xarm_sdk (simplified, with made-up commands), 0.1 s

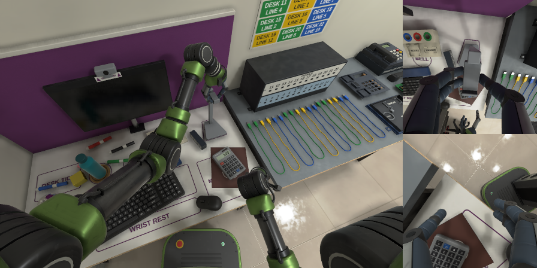R 326 -233 809, -9 -19 -98, -90 44 0, 87, tips 0 -53 145, 12 51 147, -12 51 147. L 680 -57 999, 0 1 -100, 35 -94 0, 22, tips 0 22 145, 12 -17 146, -12 -17 146. Base. Head 0 57. Camera 105 -2 1597, 54 0 -84, 0 -100 0
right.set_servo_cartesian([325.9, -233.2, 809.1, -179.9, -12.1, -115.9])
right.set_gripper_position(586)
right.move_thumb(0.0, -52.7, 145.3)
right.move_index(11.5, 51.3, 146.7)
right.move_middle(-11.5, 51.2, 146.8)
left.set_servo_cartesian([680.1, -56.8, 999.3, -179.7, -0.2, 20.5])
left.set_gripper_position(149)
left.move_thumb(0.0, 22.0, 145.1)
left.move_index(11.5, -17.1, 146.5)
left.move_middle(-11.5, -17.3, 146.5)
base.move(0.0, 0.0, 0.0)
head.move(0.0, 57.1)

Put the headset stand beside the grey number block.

right.set_servo_cartesian([325.7, -232.9, 809.2, -179.9, -12.1, -115.9])
right.set_gripper_position(588)
right.move_thumb(0.0, -53.0, 145.3)
right.move_index(11.5, 51.6, 146.7)
right.move_middle(-11.5, 51.5, 146.8)
left.set_servo_cartesian([682.1, -55.5, 988.5, -180.1, -0.3, 20.2])
left.set_gripper_position(48)
left.move_thumb(0.0, 0.0, 136.6)
left.move_index(11.5, 1.8, 138.6)
left.move_middle(-11.5, 0.6, 139.4)
base.move(-0.1, 0.1, 0.0)
head.move(0.1, 57.0)
